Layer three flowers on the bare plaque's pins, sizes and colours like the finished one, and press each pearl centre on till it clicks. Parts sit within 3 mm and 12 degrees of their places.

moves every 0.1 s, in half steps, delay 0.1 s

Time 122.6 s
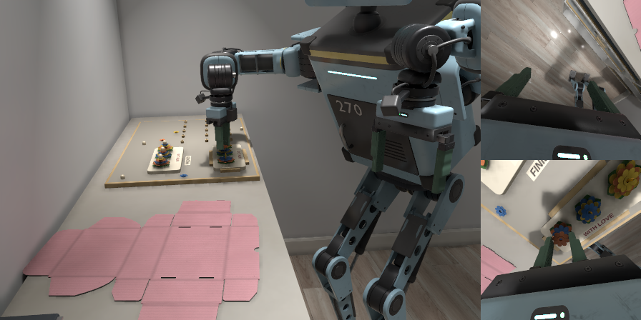C519 R486606577500600500542500591031e487551655 L570575427501600500445500583110e645508437

R504516497
R500514500
R500514500
R500518500
R500522500
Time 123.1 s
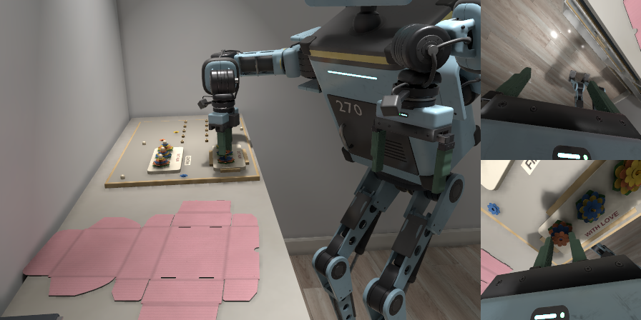C519 R487610576500600500542500591031e486553654 L570575427501600500445500583110e645508437

R500520500
R500516500
hold
R500502500
hold
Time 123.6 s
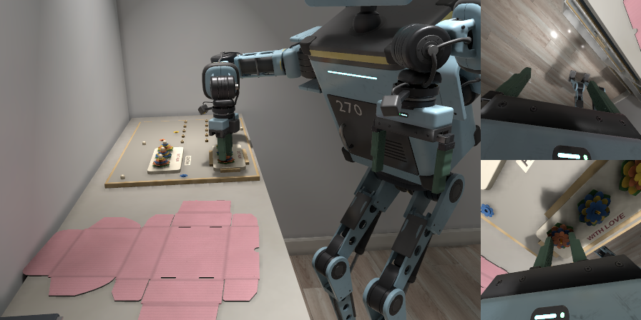C519 R487614576500600500542500591031e486554654 L570575427501600500445500583110e645508437

hold
R500500500500500500510
R500500500500500500509
hold
R500498500
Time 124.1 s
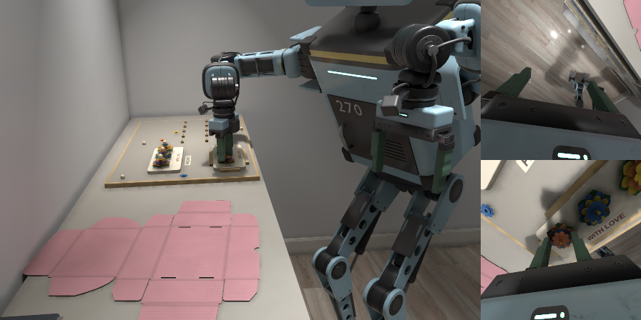C519 R487614576500600500542500591040e486554654 L570575427501600500445500583110e645508437

hold
hold
hold
R498478498
R491458496500502500495
R463466477500510500500
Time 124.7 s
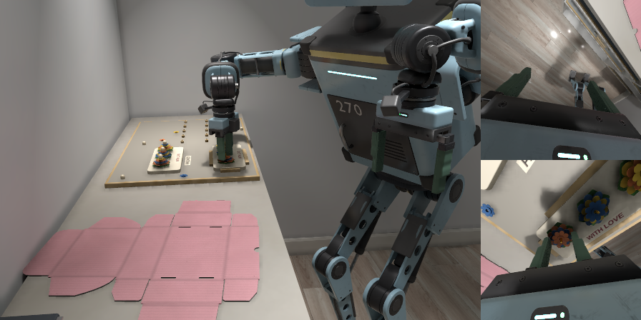C519 R487612576500600500542500591040e486554654 L570575427501600500445500583110e645508437

R430490457500520500500
R418510447500528500500e475502444
R419518449500534500500
R421518450500534500500
R426520454500532500500
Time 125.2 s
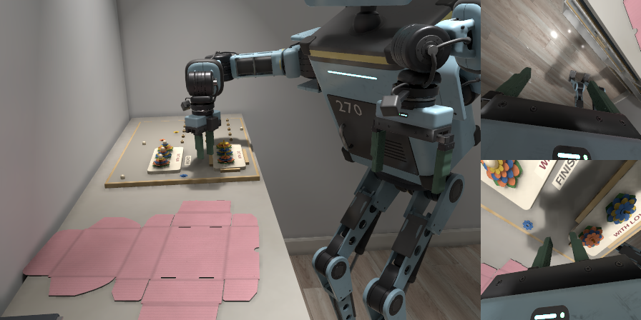C519 R470609566500600500559500581035e481553643 L570575427501600500445500583110e645507437

R440518463500524500500
R456512474500514502500
R477506488
R493502497
hold
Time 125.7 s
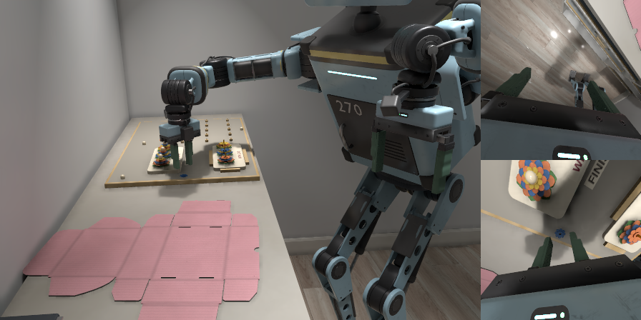C519 R456613557500600500573500568035e478556632 L570575427501600500445500583110e645507437

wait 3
R500500500
hold
hold
R501512496
R501524494500502500500
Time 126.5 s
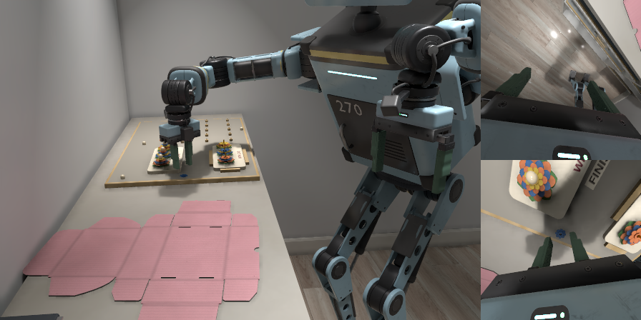C519 R456613557500600500573500569035e478556632 L570575427501600500445500583110e645508437

R501530496
R500528500
R500520502
R500512500
R500506500
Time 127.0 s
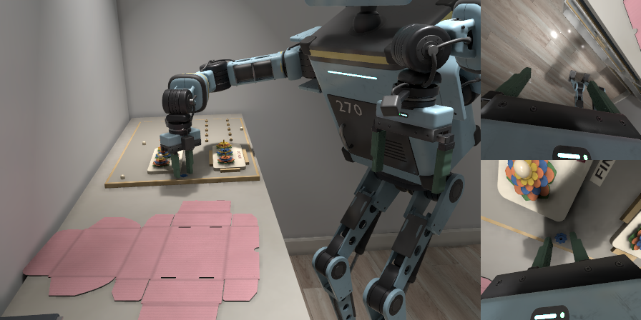C519 R456620556500600500573500568035e478558631 L570575427501600500445500583110e645508437

hold
hold
R500500500500500500485
hold
hold
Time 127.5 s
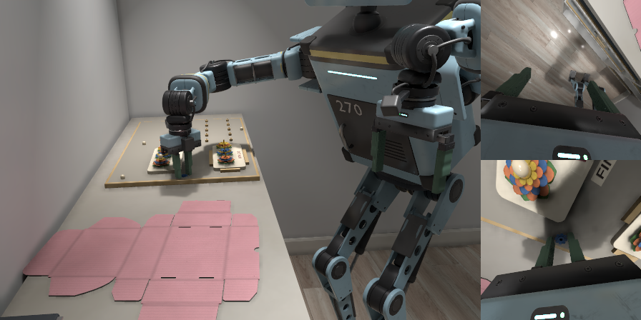C519 R456620556500600500573500568022e479559631 L570575427501600500445500583110e645508437

R500500500500500500496
hold
R500500500500500498496
hold
R500500500500500500500
hold
R500492500
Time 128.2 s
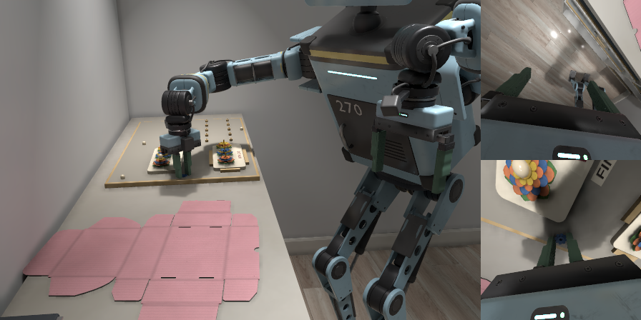C519 R456620556500600500573500568022e479559631 L570575427501600500445500583110e645508437

R500476500
R504458509
R511440526500502500500
R522438549500504500500
R535454573500506500500
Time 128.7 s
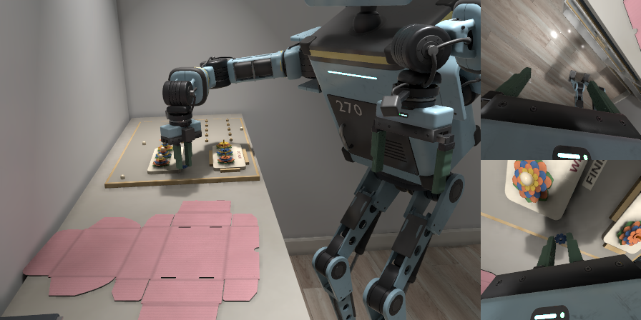C519 R457612559500600500574500568022e479556634 L570575427501600500445500583110e645508437

R542474588500508500500
R543488593502510500500e539480592
R543498593502510498500
R543500593500508498500
R545502595500508500500
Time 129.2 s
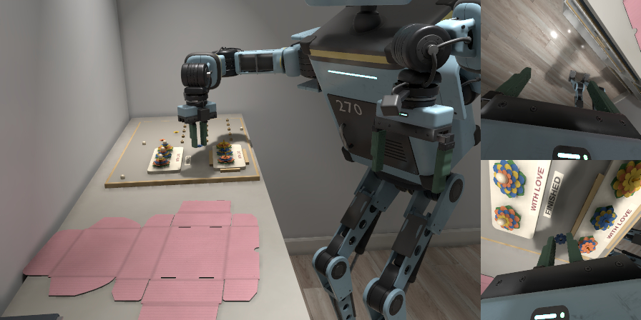C519 R466605579499600500578501562022e488550657 L570574427501600500445500583110e645507437

R545500595502508500500
R543502591502508500500
R539502586500508500500
R535500573
R525500552
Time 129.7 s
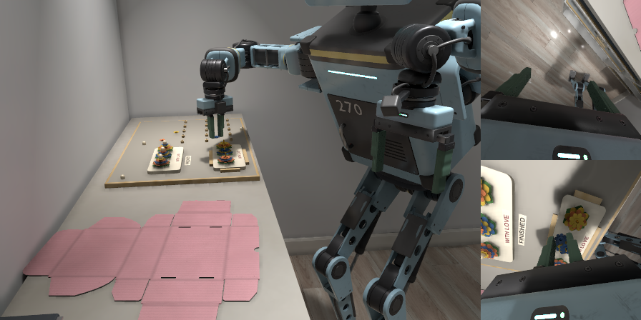C519 R479605607500600500583501555022e507545680 L570575427501600500445500583110e645507437

R514500532502502498500
hold
hold
hold
R500500500
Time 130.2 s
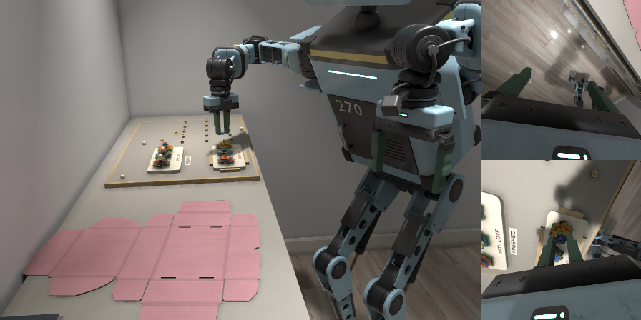C519 R483605615501600500584499554022e515543685 L570575427501600500445500583110e645507437

hold
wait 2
R503508495
R507518493
R505520493
R500516498
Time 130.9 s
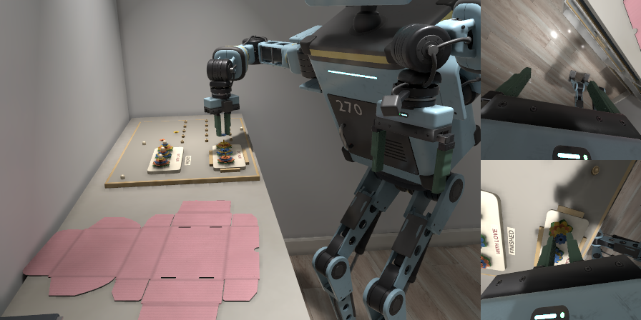C519 R484607614501600500584499554022e514543685 L570575427501600500445500583110e645507437

R500514500
R500516500
R500518500
R500516500
R500510500
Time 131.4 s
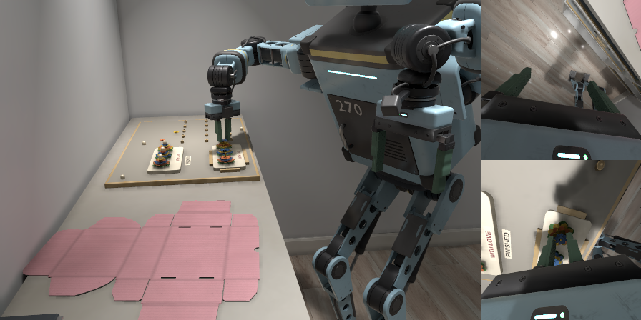C519 R484612614501600500584499554022e513544684 L570575427501600500445500583110e645507437

hold
hold
R500500500500500500510
R500498500500500500508
hold
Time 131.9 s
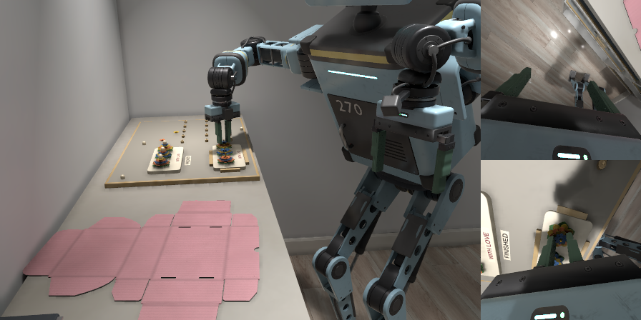C519 R484613614501600500584500554024e513544684 L570575427501600500445500583110e645507437

hold
hold
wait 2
R493482504
R484466511500500500504
R456472527500496500500
